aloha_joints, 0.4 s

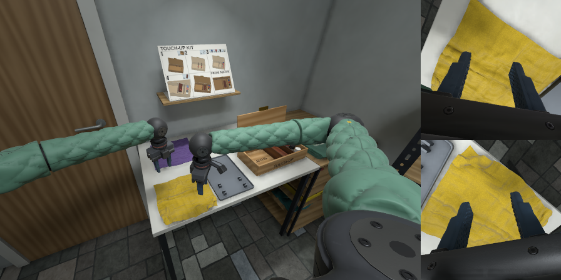R joints 75 69 -86 133 79 -86 23, 554 -312 139, 0 0 -100, -64 77 0, 48. L joints 87 5 -96 83 87 -83 -92, 761 -227 141, 0 0 -100, 17 -98 0, 49. Torso joints 702. Base. Head -35 32. Camera 137 -58 682, 69 -48 -54, -57 -82 0
[1.518, 0.090, -1.682, 1.447, 1.524, -1.446, -1.604, 0.44, 1.311, 1.211, -1.507, 2.314, 1.373, -1.498, 0.409, 0.44, 0.702, 0.000, 0.000, 0.000, -0.611, 0.560]

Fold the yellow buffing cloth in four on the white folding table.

[1.493, 0.039, -1.691, 1.388, 1.505, -1.431, -1.747, 0.44, 1.268, 1.163, -1.504, 2.300, 1.332, -1.492, 0.738, 0.47, 0.702, 0.000, 0.000, 0.000, -0.609, 0.560]
